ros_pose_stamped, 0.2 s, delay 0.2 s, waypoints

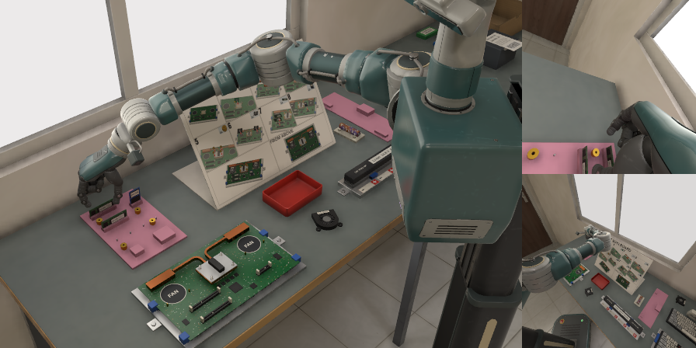R 712 -221 888, 4 3 -100, 96 26 4, 29, tips 15 16 124, 15 77 126, 6 44 74, -10 40 66, -21 39 59. Base. Camera 312 808 1802, 3 -78 -63, -100 -3 0
pose: {position: {x: 0.7117, y: -0.2213, z: 0.8877}, orientation: {x: 0.607, y: 0.794, z: 0.023, w: 0.005}}
gripper: {position: 0.0292}
thumb: {thumb_x: 0.0153, thumb_y: 0.0162, thumb_z: 0.1241}
index: {index_x: 0.0147, index_y: 0.0771, index_z: 0.1256}
middle: {middle_x: 0.0063, middle_y: 0.0436, middle_z: 0.0739}
ring: {ring_x: -0.0100, ring_y: 0.0401, ring_z: 0.0658}
little: {little_x: -0.0211, little_y: 0.0394, little_z: 0.0592}
base: {forward: 0.0000, left: 0.0000, turn_left: 0.000}

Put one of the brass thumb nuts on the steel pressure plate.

pose: {position: {x: 0.7320, y: -0.2305, z: 0.8845}, orientation: {x: 0.576, y: 0.817, z: 0.004, w: -0.026}}
gripper: {position: 0.0302}
thumb: {thumb_x: 0.0160, thumb_y: 0.0163, thumb_z: 0.1241}
index: {index_x: 0.0147, index_y: 0.0770, index_z: 0.1256}
middle: {middle_x: 0.0063, middle_y: 0.0438, middle_z: 0.0738}
ring: {ring_x: -0.0101, ring_y: 0.0403, ring_z: 0.0650}
little: {little_x: -0.0216, little_y: 0.0394, little_z: 0.0594}
base: {forward: -0.0001, left: -0.0001, turn_left: 0.000}
